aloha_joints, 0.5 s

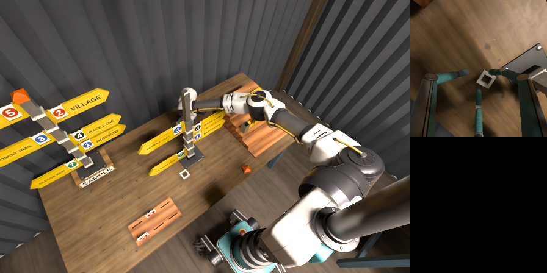R joints 77 11 -104 51 88 -67 -73, 712 -104 40, 0 0 -100, -42 91 0, 59, tips 0 -36 200, 31 18 200, -31 18 200. Torso joints 354. Base. Camera 102 274 1104, 41 -34 -84, -60 -80 3
[1.337, 0.196, -1.819, 0.883, 1.545, -1.170, -1.282, 0.34, 0.000, -0.036, 0.200, 0.031, 0.018, 0.200, -0.031, 0.018, 0.200, 0.354, 0.000, 0.000, 0.000]

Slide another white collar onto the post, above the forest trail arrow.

[1.282, 0.140, -1.808, 0.760, 1.539, -1.143, -1.343, 0.23, 0.000, -0.025, 0.198, 0.019, 0.011, 0.198, -0.019, 0.011, 0.198, 0.354, 0.000, 0.000, 0.000]
